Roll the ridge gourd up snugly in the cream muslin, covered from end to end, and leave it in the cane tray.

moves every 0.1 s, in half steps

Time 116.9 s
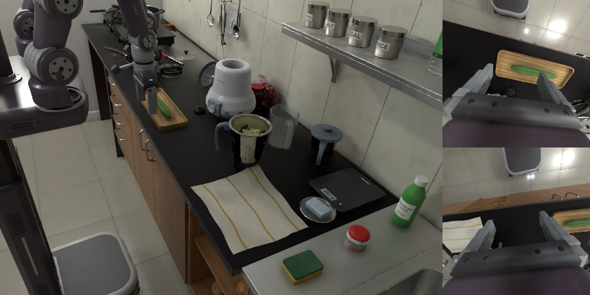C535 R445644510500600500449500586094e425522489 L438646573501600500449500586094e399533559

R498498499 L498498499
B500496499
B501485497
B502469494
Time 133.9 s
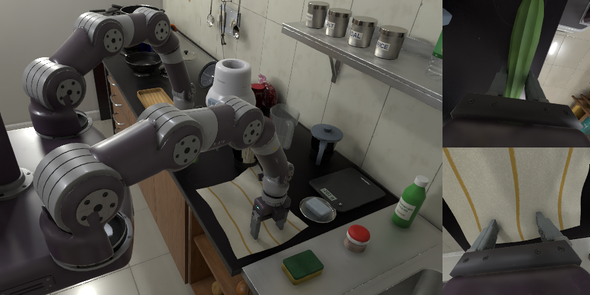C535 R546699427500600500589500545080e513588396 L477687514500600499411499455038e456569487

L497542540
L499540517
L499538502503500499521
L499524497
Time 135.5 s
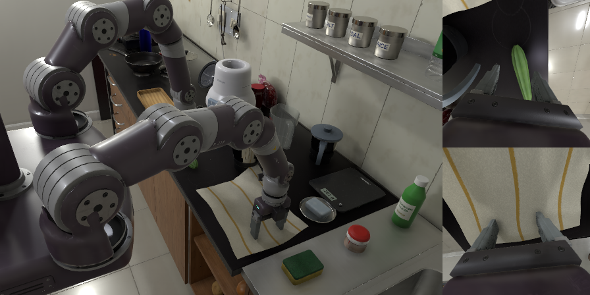C535 R546699427500600500589500545080e513588396 L485678503511599513401512494068e459557476

L526482444513536491505
L527484442512534492500
L528484440512534492500
L530484439515536492500
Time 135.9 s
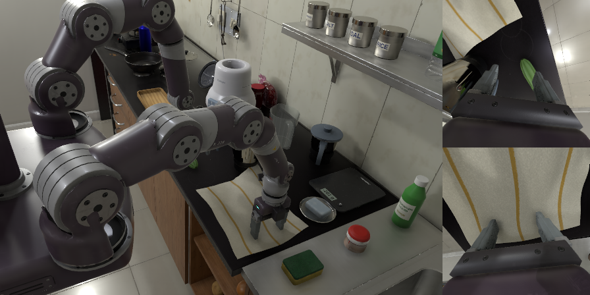C535 R546699427500600500589500545080e513588396 L491674490523596518405518524073e461553467

L530482441513536491505
L531484444513534491500
L533486449513534491500
L542494462515536492500
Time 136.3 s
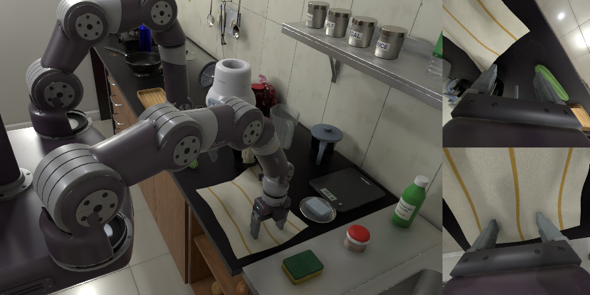C535 R546699427500600500589500545080e513588396 L498671479534592521415520549078e464551459

L548504474517536492505
L553512485518534491500
L558514494518532491503
L559516497519532491500
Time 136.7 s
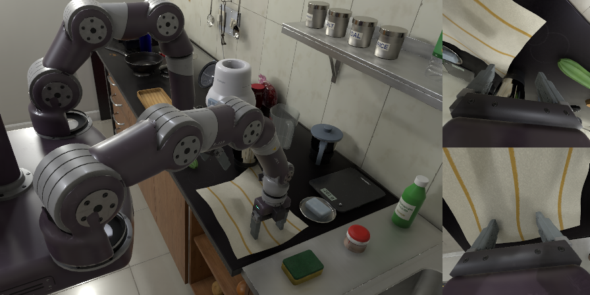C535 R546699427500600500589500545080e513588396 L508673477543587523429517568086e468556456

L560516495519532491500
L560516495521532492500
L561514497521532492505
L561514497523532493500
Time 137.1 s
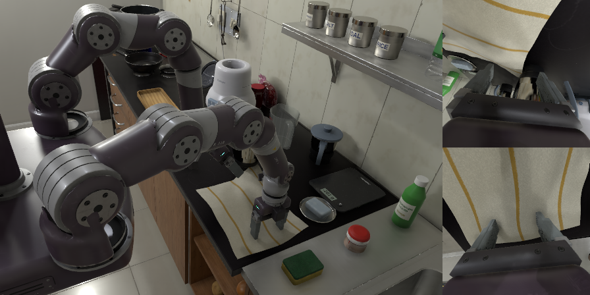C535 R546699427500600500589500545080e513588396 L522677476554580524450507587091e473563454

L559514497523530493500
L560516495523530493500
L559516497524528491500
L552514498523526493500
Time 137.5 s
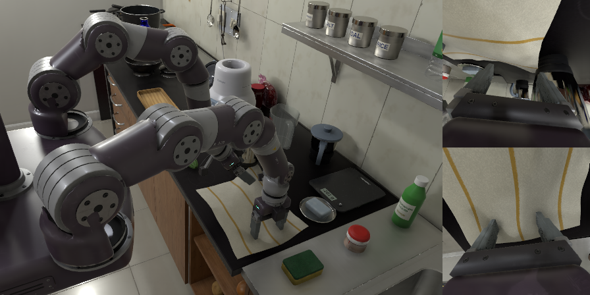C535 R546699427500600500589500545080e513588396 L533681475562574525468495594091e477572453

L546514501520520494500
L539520507513510495500
L533524513508500497500e523540502
L532526517507494499500e526538501
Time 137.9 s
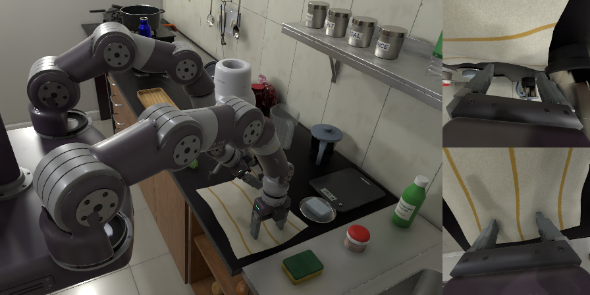C535 R546699427500600500589500545080e513588396 L543686477567569528475485596091e480580452

L529530518507492499500
L527530517507494499500
L526524516507494499500
L515514511
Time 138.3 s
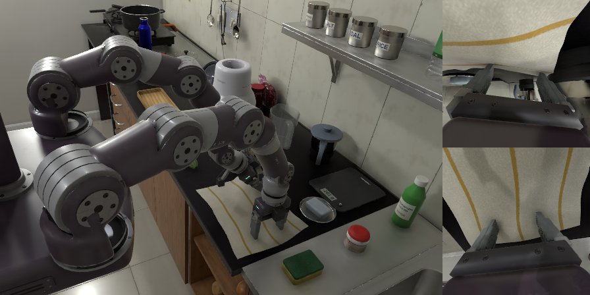C535 R546699427500600500589500545080e513587396 L549692480566567534471481594091e483589451

hold
hold
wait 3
L500500500
L499500502
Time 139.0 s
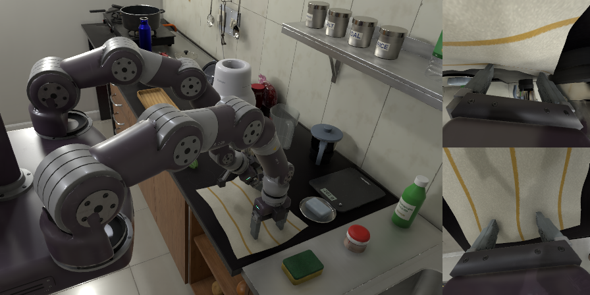C535 R546699427500600500589500545080e513588396 L549692481566567534471481594091e484590451

hold
L498498499501500498503
hold
L498498499500500500500
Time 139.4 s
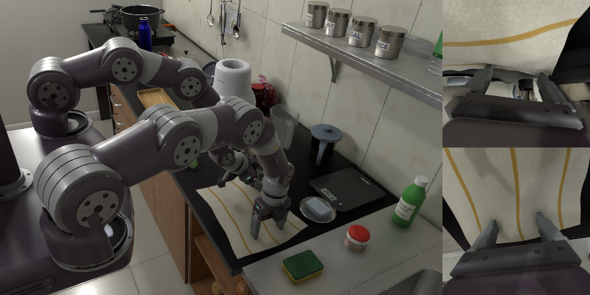C535 R546699427500600500589500545080e513588396 L549692481566567534471481594094e483590451

L500498500
hold
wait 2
L497496501
L497492503
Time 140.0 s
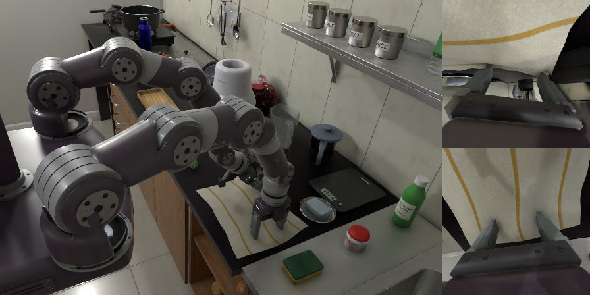C535 R546699427500600500589500545080e513588396 L549692481566567534471481594094e483590452

L497490505
L497490505
L497490505
hold
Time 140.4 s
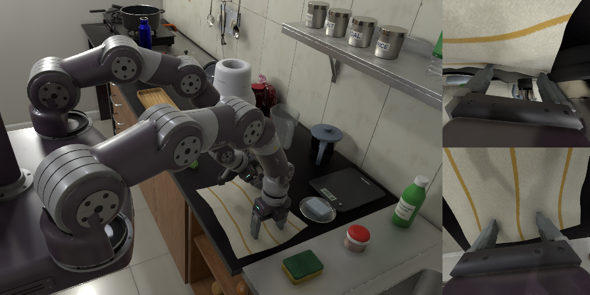C535 R546699427500600500589500545080e513588396 L549691482566567534471481594093e483589452

hold
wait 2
R497510497
R497512497
R498514495
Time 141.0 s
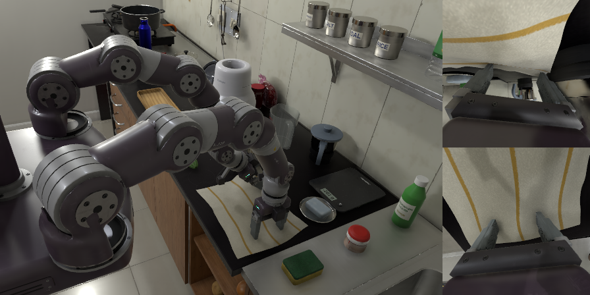C535 R546699427500600500589500545080e513588396 L548690482566567534471481594093e483589452

R497514492
R498514486
R500514480
R500516476
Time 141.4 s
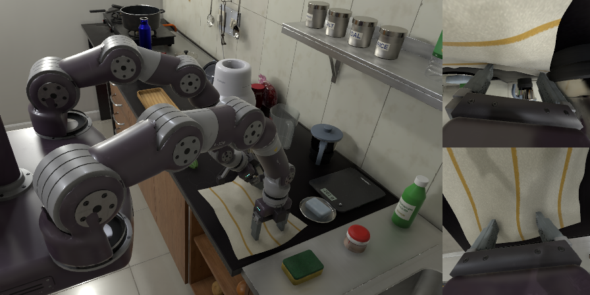C535 R546699425499600500589500545079e514587395 L548691482566567534471481594093e483589452

R499516473
R497516474
R498514477
R497516483
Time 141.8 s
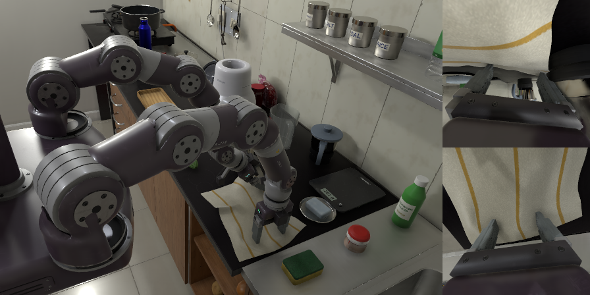C535 R547699423499600501589500545079e515586394 L548691482566567534471481594093e483589452

hold
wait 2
R496512489
R494510489498500499490
R496508489498500499490
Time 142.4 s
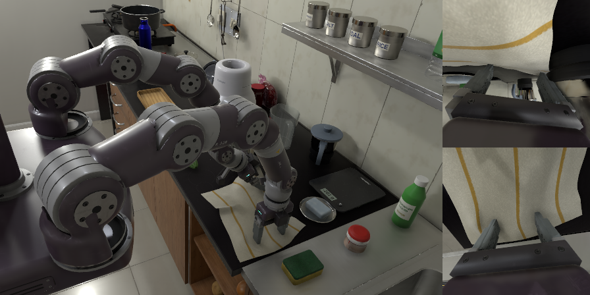C535 R547699422500600500589500545069e515586393 L548691482566567534471481594093e483589452

R495508491499500497490
R496508494498500499490
R496506494500500500490
R498506495500500500490
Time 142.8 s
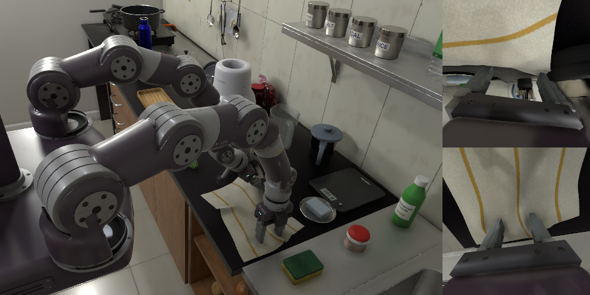C535 R547699422500600500589500545050e515586393 L548691482566567534471481594093e483589452

R496506494498500499490
R497506497498500499490
R497506497500500500490
R497506497500500500490
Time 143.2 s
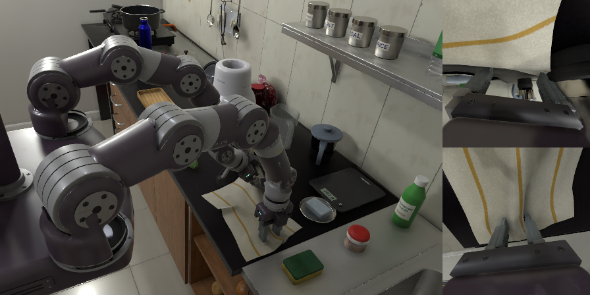C535 R547699422500600500589500545030e515586393 L548691482566567534471481594093e483589452

R496506494500500500490
R495506496498500499490
R497506497498500499490
R497506497500500500490
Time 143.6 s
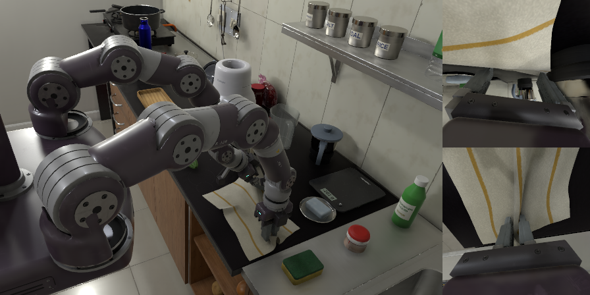C535 R547699422500600500589500545011e515586394 L548691482566567534471481594093e483589452

R498506495500500500492
R496506494498502499494
R495506496498502499495
hold
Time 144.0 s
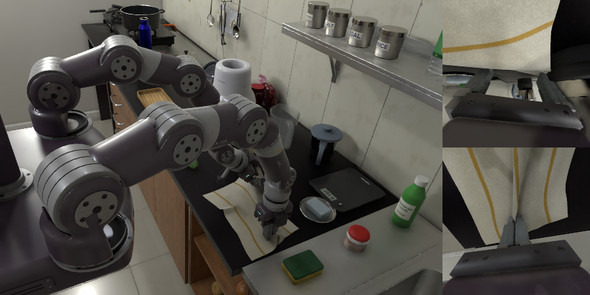C535 R547699422500600500590500544006e515585394 L548691482566567534471481594093e483589452

hold
hold
R497496492
R498486486
R499482482
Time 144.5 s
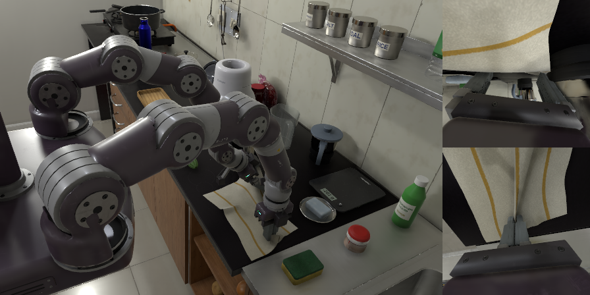C535 R547698420500600500590500544005e515584393 L549691482566567534471481594093e483589452

R500484480
R499490478
R502492477
R501492474
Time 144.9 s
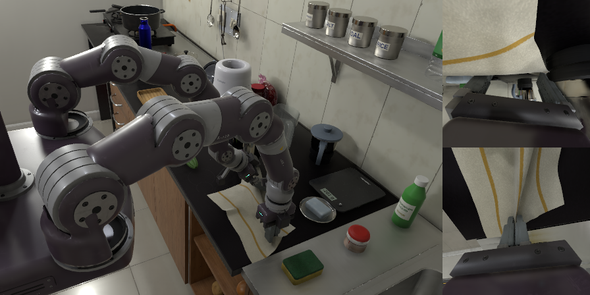C535 R547696417501600500590499544006e516580391 L548691482566567534471481594093e483588452

R501492474
hold
hold
R498500490
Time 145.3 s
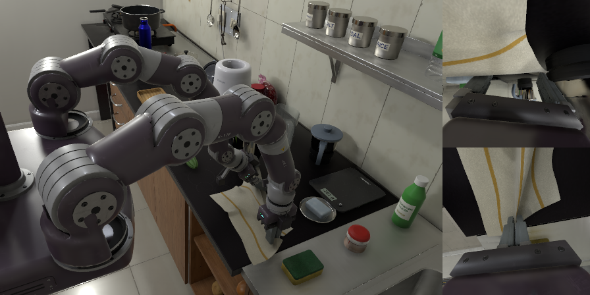C535 R548695415501600500590499544006e517579390 L548690482566567535470481594092e483588452

hold
hold
hold
hold
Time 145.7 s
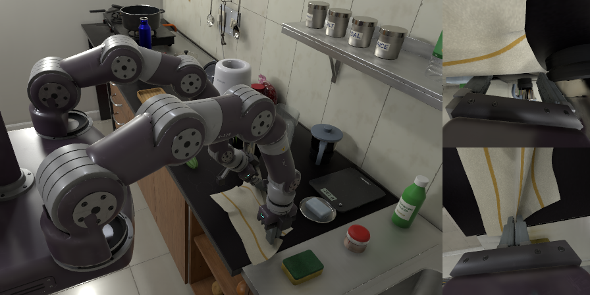C535 R548695415501600500590499544006e517579390 L548691482566567535470481594092e483588452

R499498488
R499496484
R500496485
R500496485
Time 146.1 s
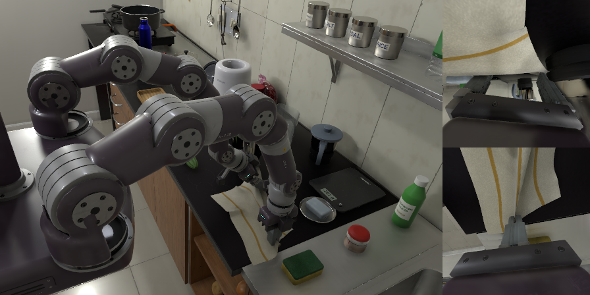C535 R548694413501600500590499544002e517578389 L548691482566567535470481594092e483588452

R499496482
R499496482
R498496481
R498496481
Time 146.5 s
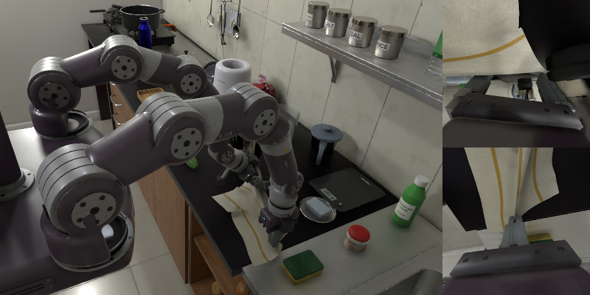C535 R548693411501600501590499544002e518577388 L548691482566567535470481594092e483588452

R499496482
R499496482
R499496482
R499496479
